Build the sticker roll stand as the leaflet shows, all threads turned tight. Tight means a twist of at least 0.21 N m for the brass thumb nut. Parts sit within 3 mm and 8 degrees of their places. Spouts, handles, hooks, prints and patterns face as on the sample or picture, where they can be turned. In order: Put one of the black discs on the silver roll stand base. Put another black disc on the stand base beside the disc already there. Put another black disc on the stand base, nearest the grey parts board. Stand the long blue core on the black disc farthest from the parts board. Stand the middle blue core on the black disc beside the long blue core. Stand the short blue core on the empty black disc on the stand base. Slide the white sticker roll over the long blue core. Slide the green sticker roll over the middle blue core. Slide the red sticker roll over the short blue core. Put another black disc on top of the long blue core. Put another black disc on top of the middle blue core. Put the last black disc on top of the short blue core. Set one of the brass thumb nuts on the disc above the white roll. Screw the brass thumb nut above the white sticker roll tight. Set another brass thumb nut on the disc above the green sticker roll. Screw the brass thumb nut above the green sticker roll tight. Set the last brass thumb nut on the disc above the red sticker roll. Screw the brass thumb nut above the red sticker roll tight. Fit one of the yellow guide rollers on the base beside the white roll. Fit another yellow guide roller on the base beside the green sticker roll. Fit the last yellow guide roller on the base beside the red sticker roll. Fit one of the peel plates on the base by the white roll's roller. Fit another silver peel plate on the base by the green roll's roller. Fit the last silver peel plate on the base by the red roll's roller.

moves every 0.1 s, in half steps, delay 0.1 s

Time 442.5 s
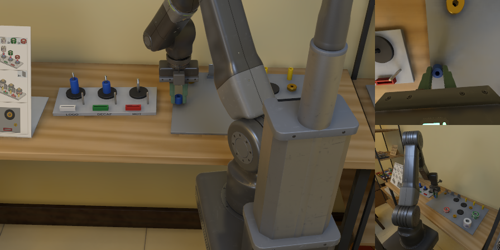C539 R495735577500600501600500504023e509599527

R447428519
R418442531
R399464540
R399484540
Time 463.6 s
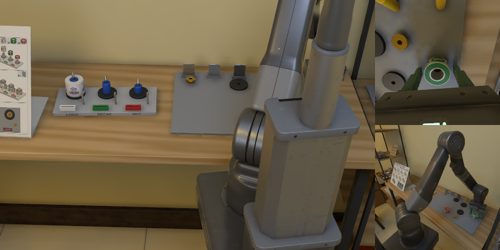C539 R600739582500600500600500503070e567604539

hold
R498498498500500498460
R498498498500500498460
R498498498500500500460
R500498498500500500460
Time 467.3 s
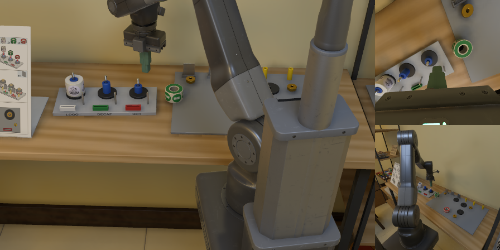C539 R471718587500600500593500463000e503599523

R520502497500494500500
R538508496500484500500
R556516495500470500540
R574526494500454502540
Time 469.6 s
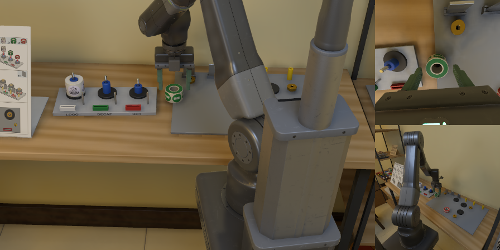C539 R492734585501600500600499503070e508602531

R502526498
R502516498
R502508498
hold
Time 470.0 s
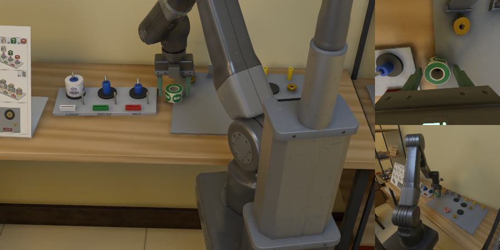C539 R492739585501600500600499503070e506604533

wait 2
R500498498500500500460
R500498498500500500460
R502498498500500500460
hold
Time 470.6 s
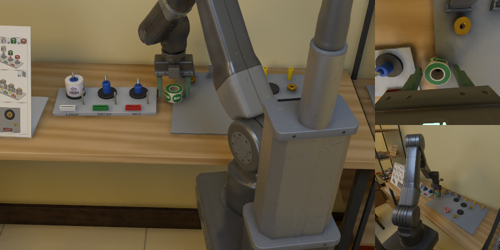C539 R492739585501600500600499503053e506604533

R502498498500500502460
R500498498500500502490
R500494500500500500490
R502488500500500500490
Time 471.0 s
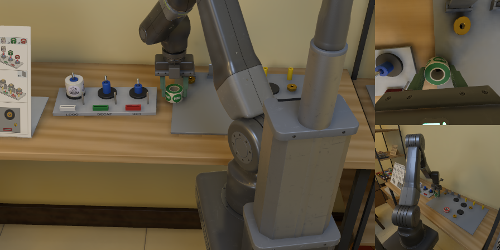C539 R492738585500600500600500503053e506604533

R498470498500502500500
R492442498500506500500
R470420500500510500500
R440416502500516500500
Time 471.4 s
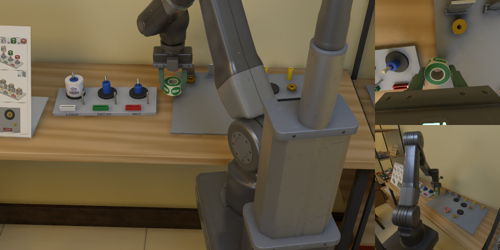C539 R489728586500600500600500499053e509599527

R408434503500522500500
R384460503500524500500
R372482504500524500500
R369492506500524502500
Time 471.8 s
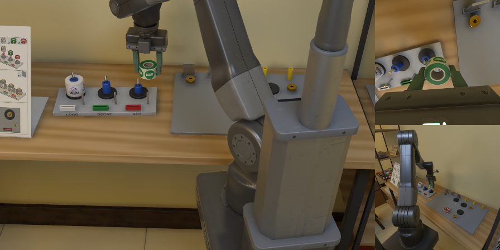C539 R466718587501600500598499483053e500601523

R380498505500522502500
R398500502500516502500
R428498502502508502500
R462498502
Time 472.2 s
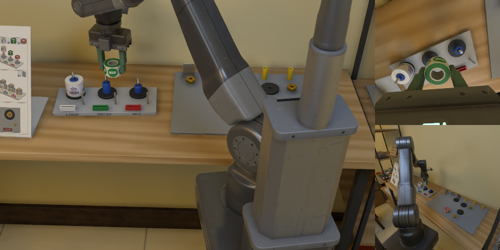C539 R444718588501600500596499471053e489608524

R486498499
R496498498
hold
hold
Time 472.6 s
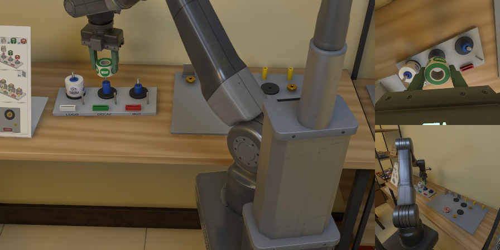C539 R442718588500600500596500471053e488609524

hold
hold
hold
R504498500
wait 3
R498510498
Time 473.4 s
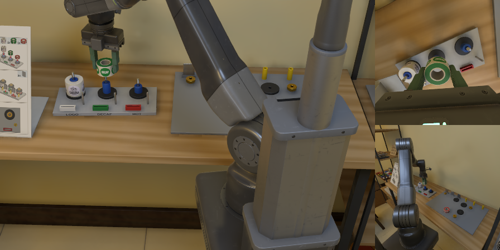C539 R442718588500600500596500471053e488609525

R496524498
R498536500498500500500
R500540500
R502536498
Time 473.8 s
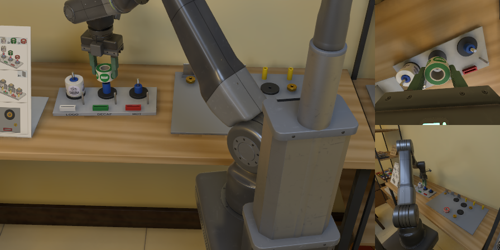C539 R441725588500600499596500471053e485612527

R502528498
R502532498
R502538498
R502532498
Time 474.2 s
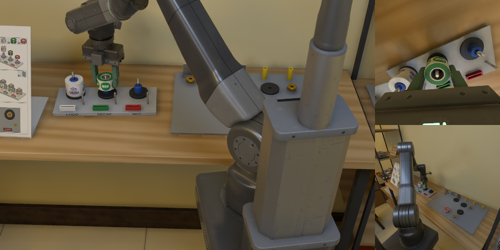C539 R441733588500600499596500471053e483616529

R502520498
R502508500
hold
R502500498
hold
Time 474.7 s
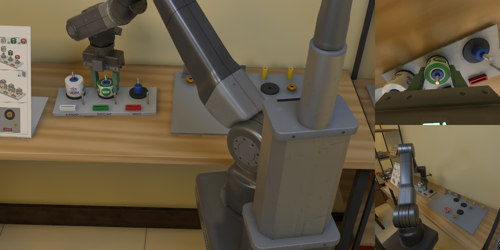C539 R441736588500600500596500471053e482617530

R502500498500500500517
hold
hold
hold
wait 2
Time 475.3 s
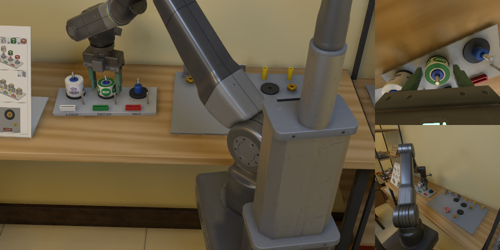C539 R441736588500600500596500471070e482617530

R502496498
R502492498
R502484498
R502462498
R502442498
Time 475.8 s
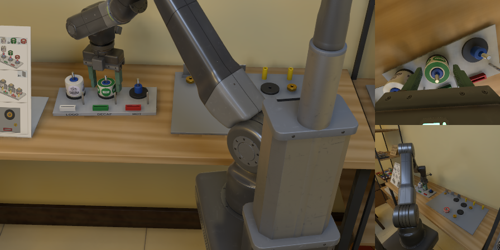C539 R441732588500600499596499471070e483615529

R512436497
R527442492
R559456481
R588472473
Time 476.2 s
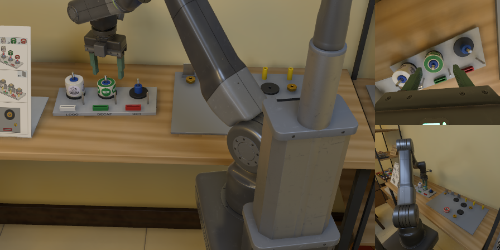C539 R447721586500600500596500471070e490607524

R610484468
R618492465
R622496463
R622500463500502500500
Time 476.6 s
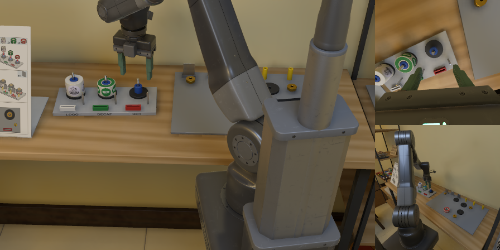C539 R471719579500600500596500471070e504597519

R622500465
R622498465
R622498463
R622498463
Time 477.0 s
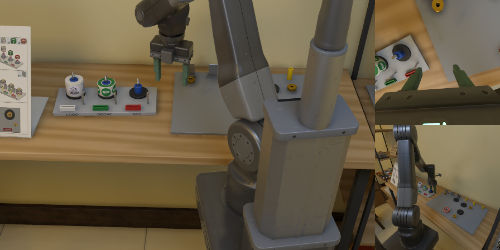C539 R497719572499600500595501470070e517590514

R622500463500502498500
R622500465
R620502465
R620508465
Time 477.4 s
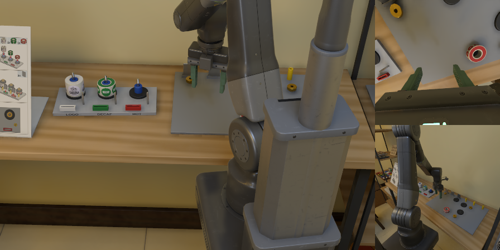C539 R523719564499600500595500469070e529586510

R614524467
R604538470
R575550478
R545554489
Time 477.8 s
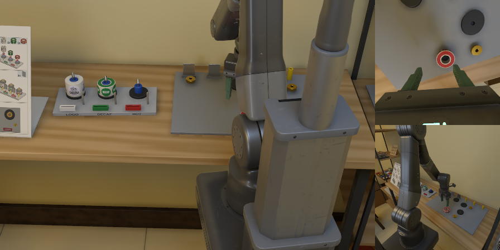C539 R544726558499600500595501469070e536587514

R518542495
R506524498
hold
R500502500
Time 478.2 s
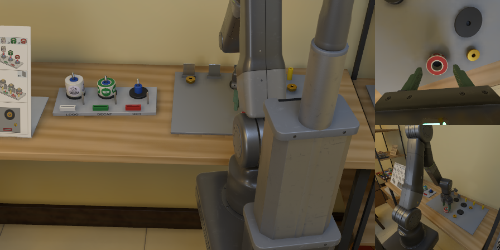C539 R547733558500600499595500469070e536590521

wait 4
R498500498
hold
R498500498
hold
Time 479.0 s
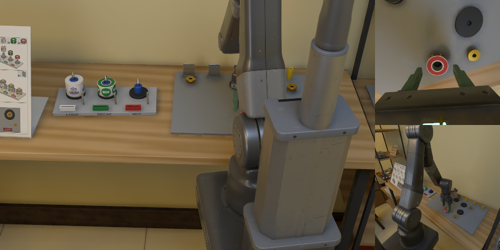C539 R546733558500600500595500469070e536590521

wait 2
R502510500502500500500
R502520502
R500526502
R500526500
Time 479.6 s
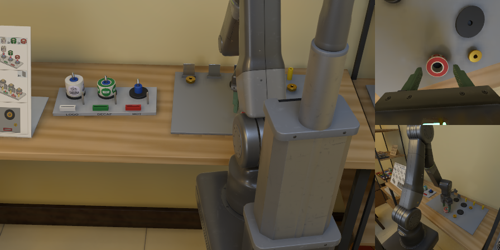C539 R546736558500600500595500469070e535592525

R500522498
R500514498
R500506500
hold
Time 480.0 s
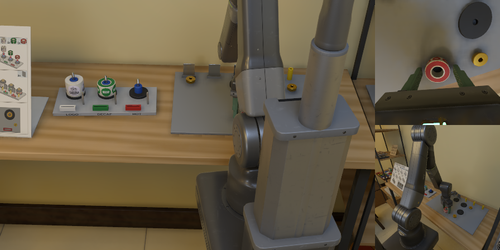C539 R546740558500600500595500469070e535594529

hold
hold
R500498498500502500460
R500498498500502500460
R500500498500500500460
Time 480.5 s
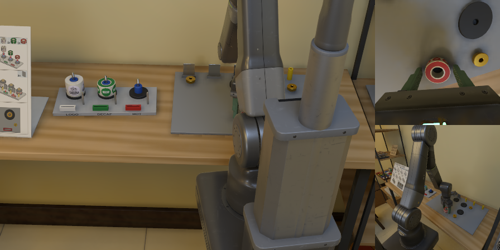C539 R546740558500600500595500469070e535594529

hold
hold
hold
hold
hold
